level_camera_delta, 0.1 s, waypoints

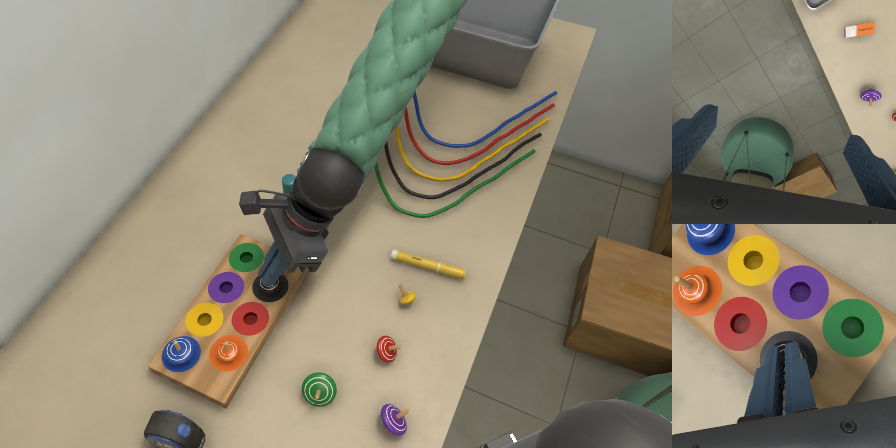R -109 791 488, -46 86 -19, -39 0 92, 4. L 143 546 77, 0 100 0, -39 0 92, 110. Camera 849, -1 81 59, 100 1 0

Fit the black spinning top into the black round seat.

R500505500500500499496 L500500500500500500500
